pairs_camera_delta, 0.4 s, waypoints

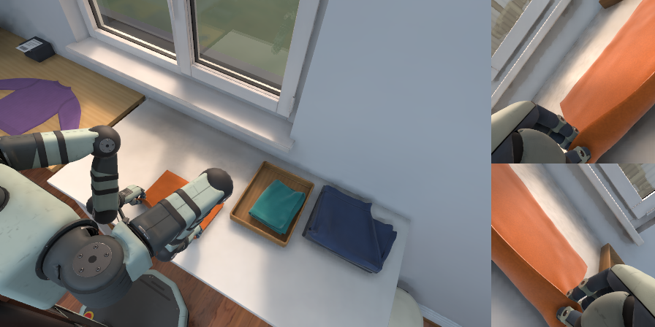R -195 259 1034, 3 47 88, 50 -77 40, 0, tips 16 41 101, 18 52 107, 2 46 105, -11 41 102. L -409 146 1097, 2 46 89, -51 77 -39, 1, tips 15 -37 102, 17 -52 106, 4 -51 105, -10 -44 102. Base. Camera 1028, 7 -60 -80

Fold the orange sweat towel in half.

R: position x=-1 y=+2 z=+1 rotation rx=-0.5 ry=+0.0 rz=+0.6 thumb thumb_x=+2 thumb_y=+23 thumb_z=-14 index index_x=-2 index_y=-25 index_z=-11 middle middle_x=+2 middle_y=-8 middle_z=-4 ring ring_x=+0 ring_y=+2 ring_z=+1 | L: position x=-1 y=+2 z=+1 rotation rx=-1.3 ry=-0.1 rz=+1.9 grip=-1 thumb thumb_x=+3 thumb_y=-25 thumb_z=-15 index index_x=+0 index_y=+22 index_z=-10 middle middle_x=+0 middle_y=+11 middle_z=-5 ring ring_x=+0 ring_y=-2 ring_z=+0 | base forward=+0 left=+0 turn_left=+0.0
